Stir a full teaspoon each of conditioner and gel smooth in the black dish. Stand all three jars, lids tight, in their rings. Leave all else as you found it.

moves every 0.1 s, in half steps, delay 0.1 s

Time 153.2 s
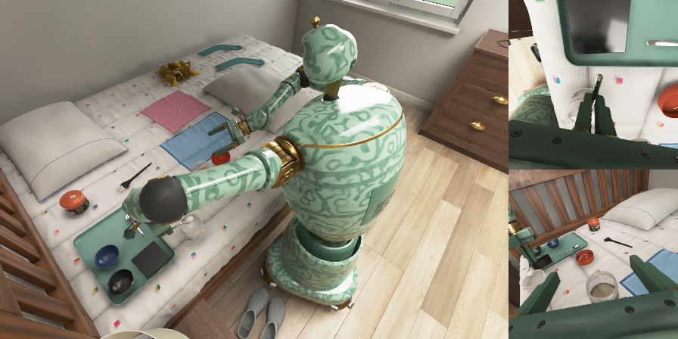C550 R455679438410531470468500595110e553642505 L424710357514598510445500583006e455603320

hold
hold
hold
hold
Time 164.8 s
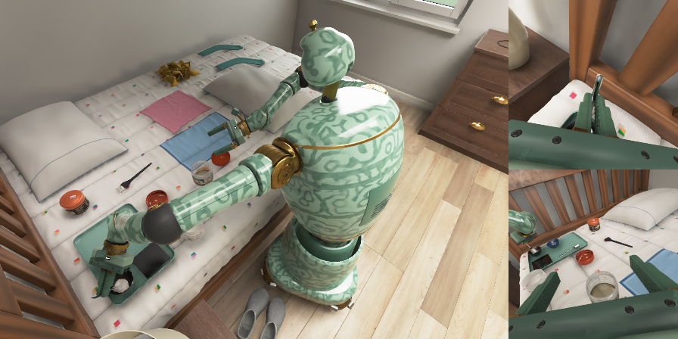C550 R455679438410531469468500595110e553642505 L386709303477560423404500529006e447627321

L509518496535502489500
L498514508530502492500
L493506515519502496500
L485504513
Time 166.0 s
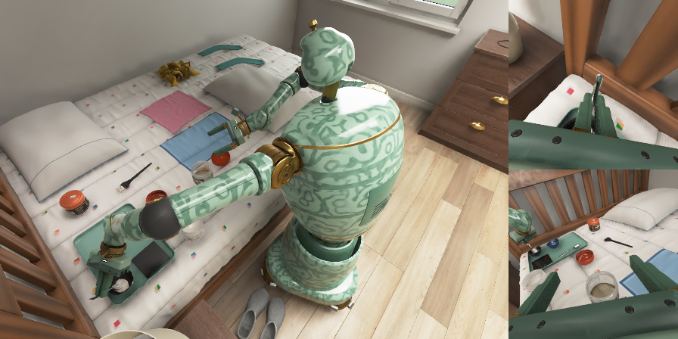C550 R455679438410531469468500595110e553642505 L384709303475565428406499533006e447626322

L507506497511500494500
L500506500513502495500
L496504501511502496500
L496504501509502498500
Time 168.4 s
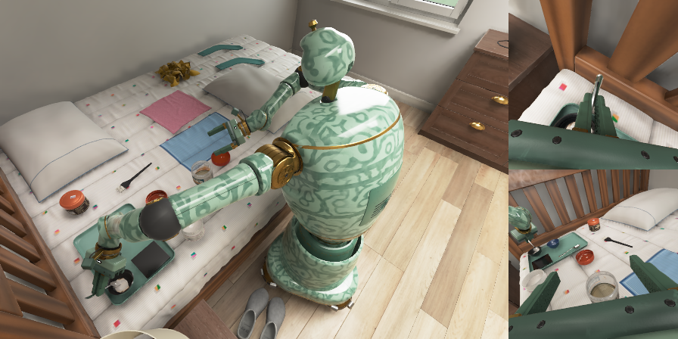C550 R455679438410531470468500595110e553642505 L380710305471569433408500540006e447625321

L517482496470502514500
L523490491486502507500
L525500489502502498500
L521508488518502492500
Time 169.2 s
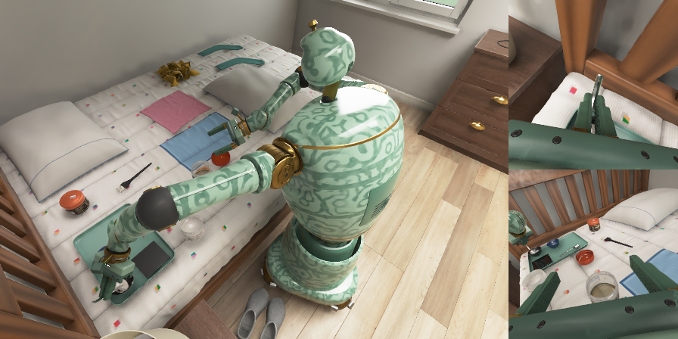C550 R455679438410531469468500595110e553642505 L386711302470572437410500543007e448617323

L502502502507500497500
hold
hold
L495498513500502500500
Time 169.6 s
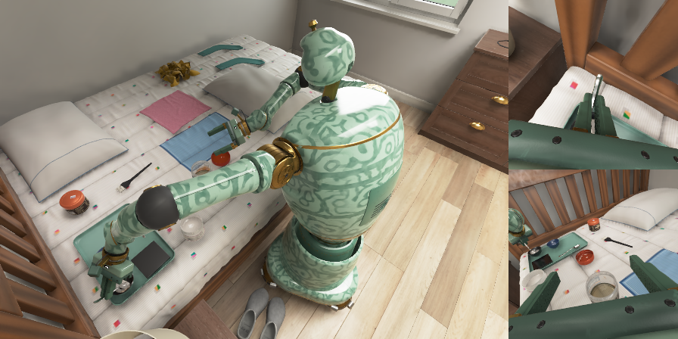C550 R455679438410531469468500595110e553642505 L386712303472576441410500543006e448616323

L488498526
L479500522
L471500510500502500500
L472498498498502502500
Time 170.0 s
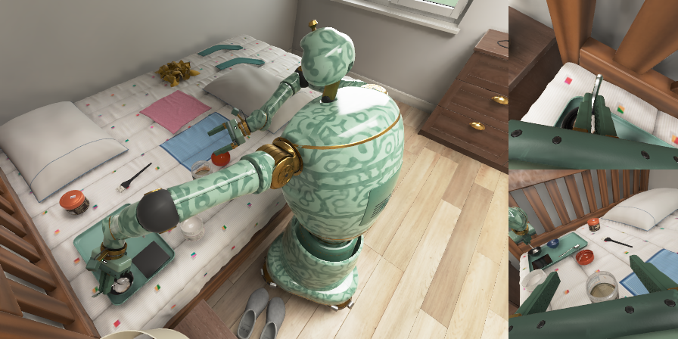C550 R455679438410531470468500595110e553642505 L382712307472576441410500544006e447621322

L478492489490502506500
L490486490479502512500
L501480494470502516500
L511478494468504516500
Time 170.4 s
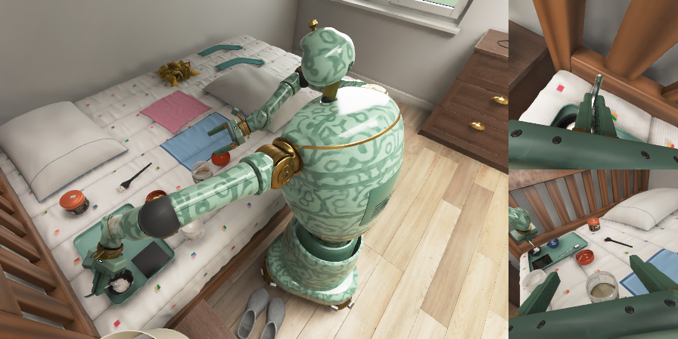C550 R455679438410531470468500595110e553642505 L379710305466565432411500545006e447625322

L518484492473504513500
L523492491489502506500
L523502489505500497500
L519510488521500490500
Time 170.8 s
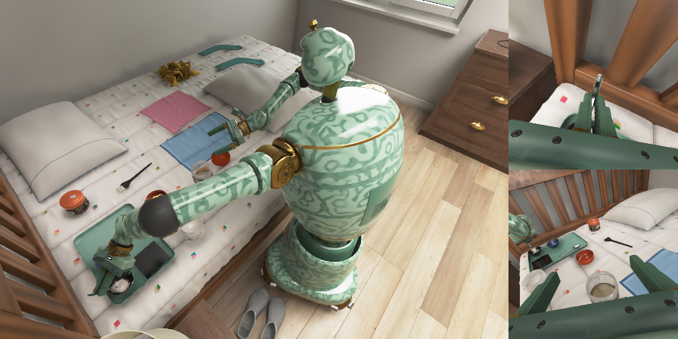C550 R455679438410531469468500595110e553642505 L383708304461555426412500547007e447624322

L514516491530502484500
L510516500530502484500
L504512509525502487500
L498508520516502491500
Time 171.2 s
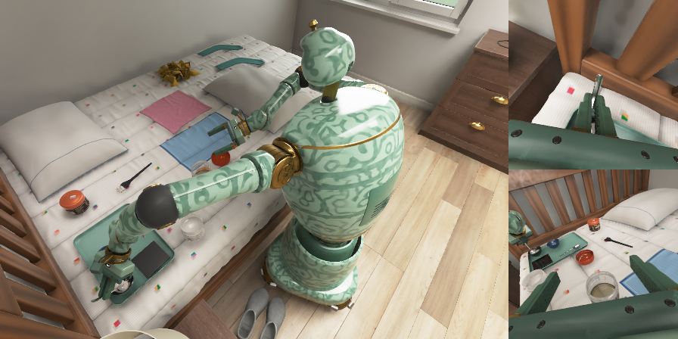C550 R455679438410531469468500595110e553642505 L385711303467572439412500548007e448616323

L488502526
L479500522
L469498512500502502500
L465486501497502503500
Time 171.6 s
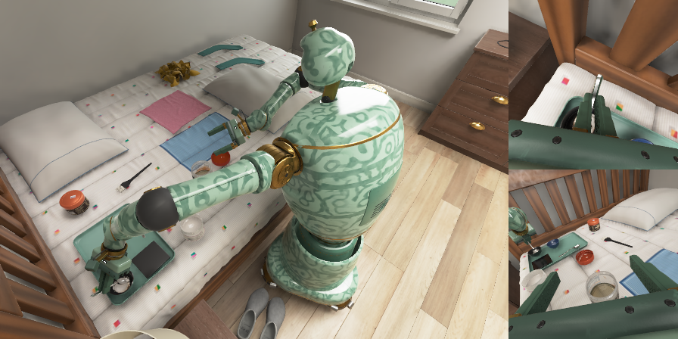C550 R455679438410531470468500595110e553642505 L382712307469576443412500548006e447618323

L470474496490502506500
L487466495474502515500
L504468493460502522500
L515476487465504521500
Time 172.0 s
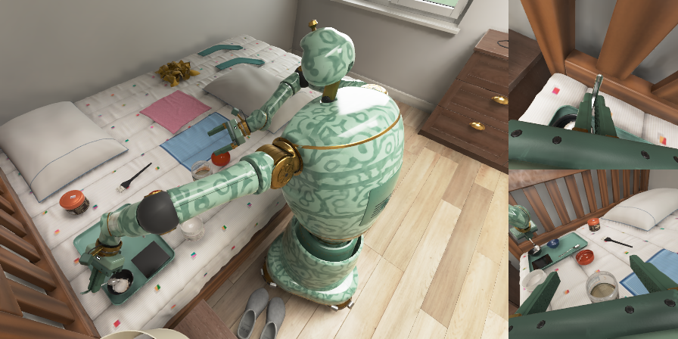C550 R455679438410531470468500595110e553642505 L377707307463565434413500550006e447621323

L523486480477504513500
L530492482
L536500485502500500500
L530512486521500488500
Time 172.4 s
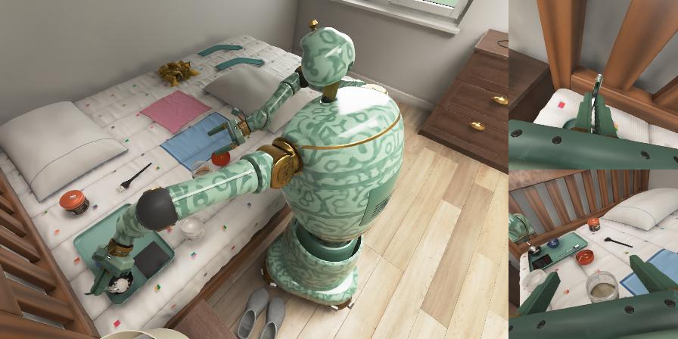C550 R455679438410531469468500595110e553642505 L383705303456553427414500551007e447617324

L519520490536502477500
L513518505536502477500
L510514521528502484500
L499508535516502491500
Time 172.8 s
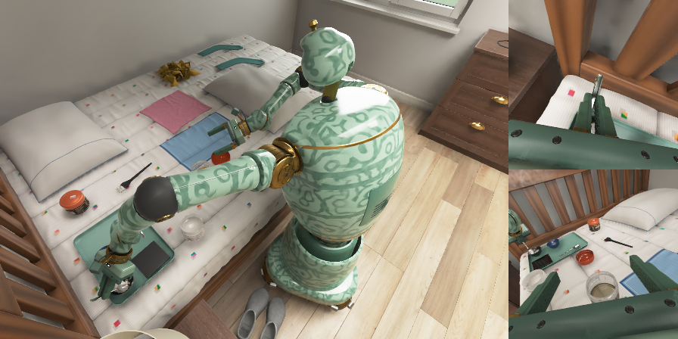C550 R455679438410531469468500595110e553642505 L387708303464572441415500553007e448611325

L483502539
L467500532
L456500515498502502500
L460498494495502503500
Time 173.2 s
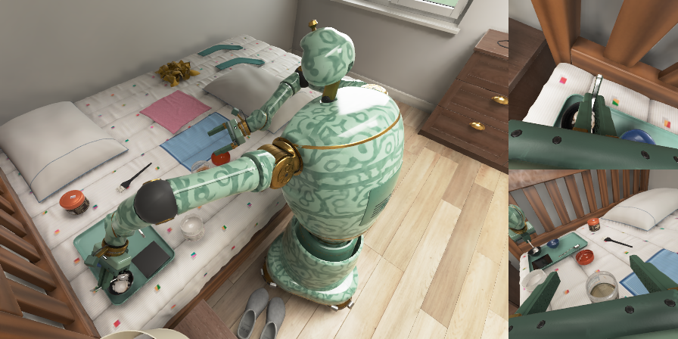C550 R455679438410531470468500595110e553642505 L382709310465576445415500553006e448613325

L471496482488502508500
L490486481474502517500
L506476489464504525500
L517476489469504522500
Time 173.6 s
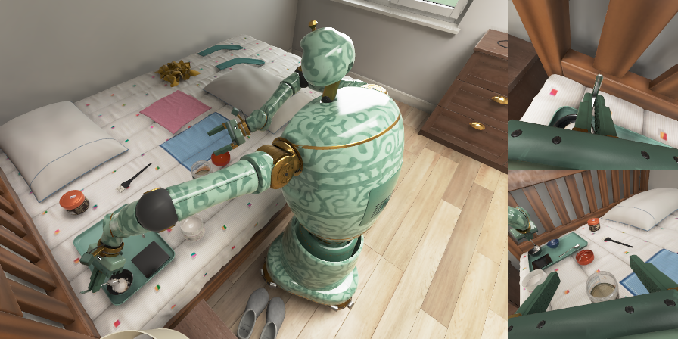C550 R455679438410531470468500595110e553642505 L377708307459565436416501554006e447620324

L520486482481502514500
L527496479493502505500
L532502482505502497500
L528510486522500484500
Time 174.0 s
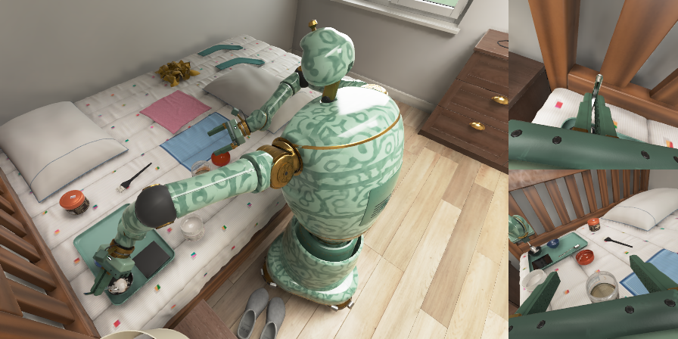C550 R455679438410531469468500595110e553642505 L383706303452554431417500556007e446616325

L519520490534500475500
L511518504533502479500
L508514522524502485500
L499506535512502490500
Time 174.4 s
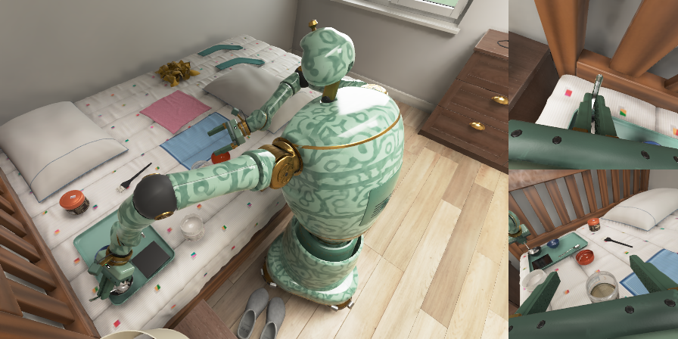C550 R455679438410531469468500595110e553642505 L385710304461574445418500557007e448610326

L486502538505502497500
L469500528
L458500513500502502500
L464498496493502505500
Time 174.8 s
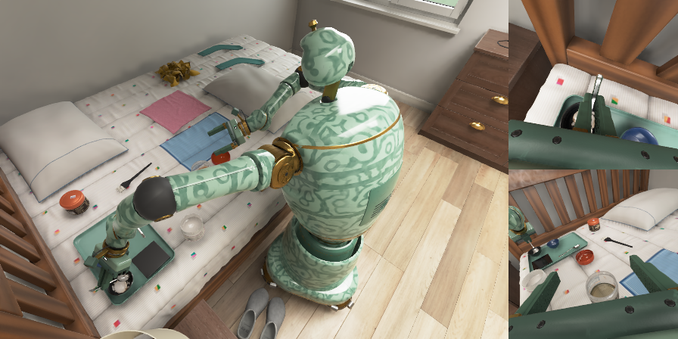C550 R455679438410531470468500595110e553642505 L381710310462576447418500558007e447612326

L477494485485502511500
L493484484475502519500
L504476489468502526500
L515478487471504522500
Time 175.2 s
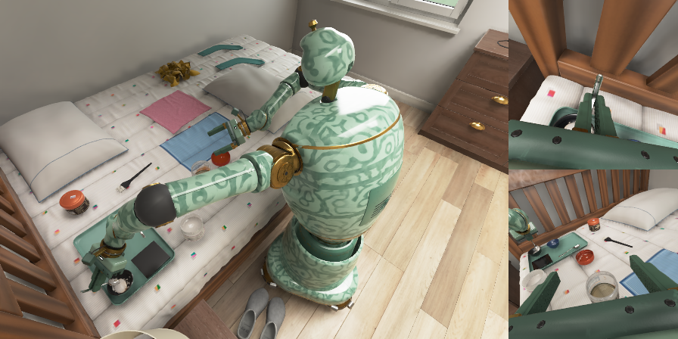C550 R455679438410531469468500595110e553642505 L377708308455564438419500559006e446617325

L520488482483504513500
L525496481495502503500
L526502483505500495500
L519502490508500493500
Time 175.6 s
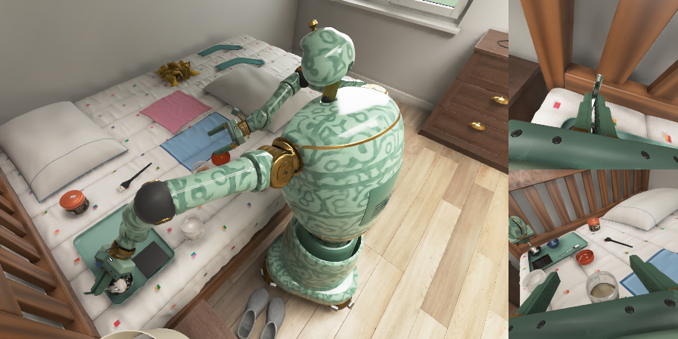C550 R455679438410531469468500595110e553642505 L382706304449555434421500561007e446615327

hold
hold
hold
L505512495515500487500
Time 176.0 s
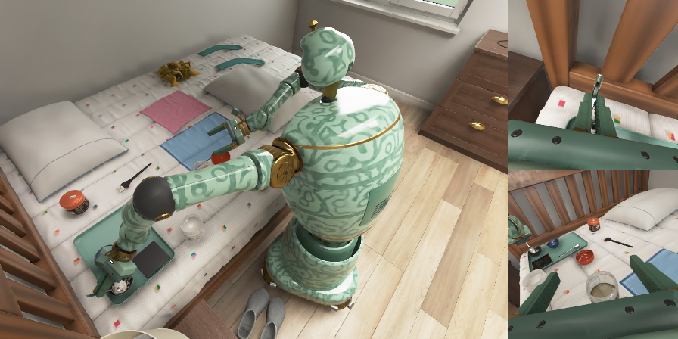C550 R455679438410531469468500595110e553642505 L383707303450557435421500561007e446613327

L510522494530500476500
L509516506531502478500
L508510522521502486500
L497504532510502494500
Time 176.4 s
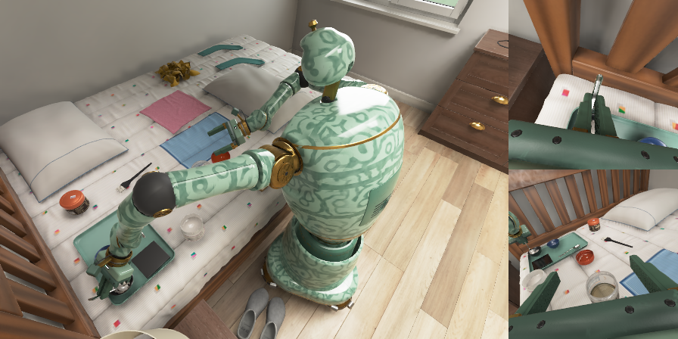C550 R455679438410531469468500595110e553642505 L384710304458573446421500561007e447610327

L484500535
L472500525500502500500
L464498513
L468496497494502507500
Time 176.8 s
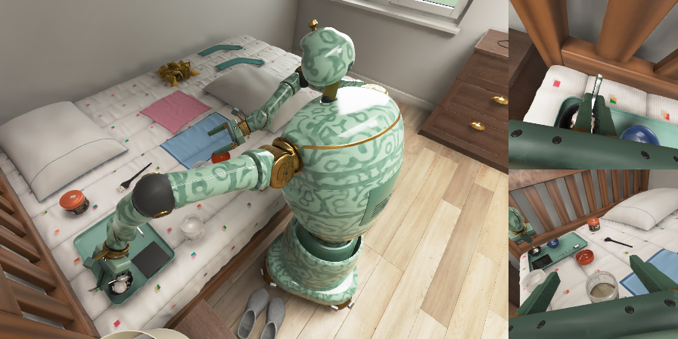C550 R455679438410531470468500595110e553642505 L380711310459575449422500562007e446612328

L480492488485502513500
L495484487475502519500
L506478491470504524500
L515482489475504521500
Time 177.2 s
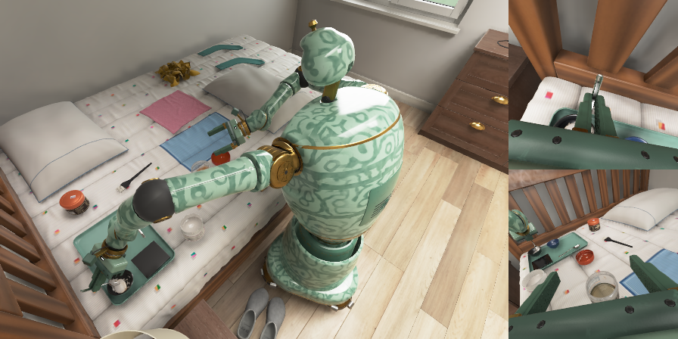C550 R455679438410531470468500595110e553642505 L377708308451564440423500563006e445616327

L520488484484502515500
L523498480498502502500
L523506480510502490500
L518516483523500478500
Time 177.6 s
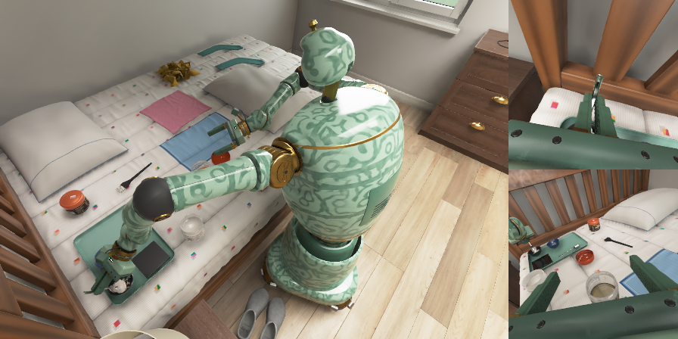C550 R455679438410531469468500595110e553642505 L381707305446556437424500565007e445615328

L512520492530500474500
L509516508527502479500
L508508522517502485500
L500504531508502491500
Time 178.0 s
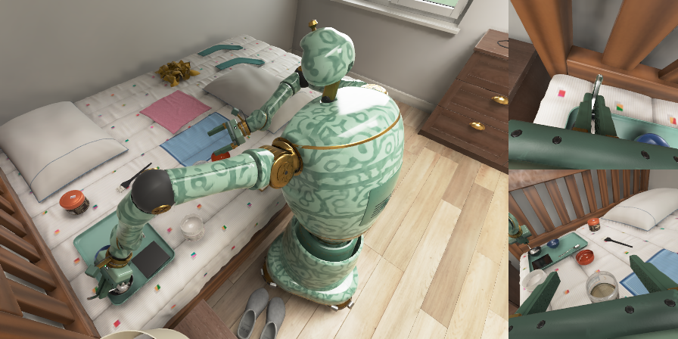C550 R455679438410531469468500595110e553642505 L383711305455574449425500566007e446610329

L487500532
L475500523500502500500
L471500510
L492502500
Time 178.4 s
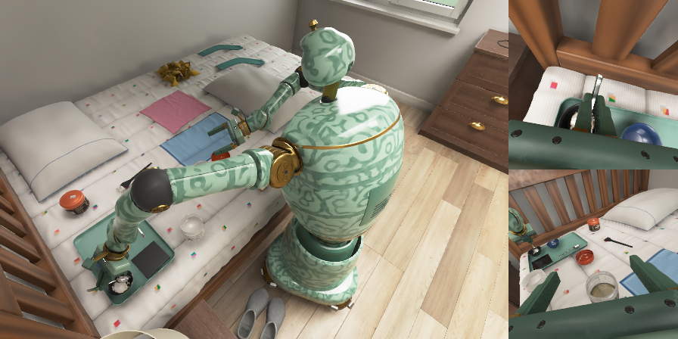C550 R455679438410531470468500595110e553642505 L379711310457576451426500567007e445610330

L516502491502502502500
L524500483
L518498473500502500500
L506496473495502503500
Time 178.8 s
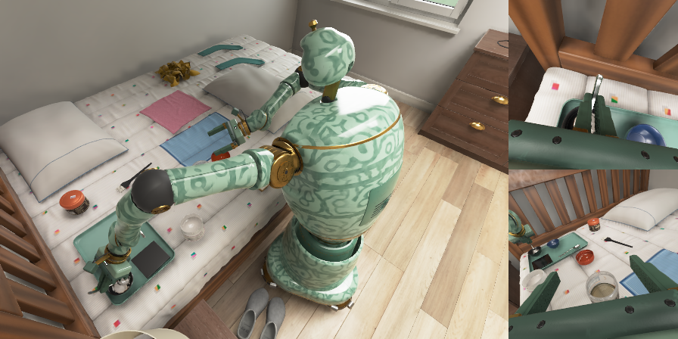C550 R455679438410531469468500595110e553642505 L382712308455576452426499568007e446610329

L499492477490502508500
L496486489482502517500
L494480501475502523500
L488480510475502523500
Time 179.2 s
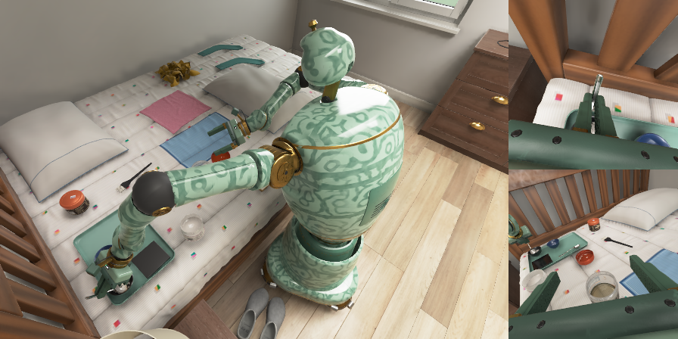C550 R455679438410531469468500595110e553642505 L381709304447564444428500569006e446612328

L484484515479502520500
L482492519492502509500
L482502519505502495500
L485512513518502483500
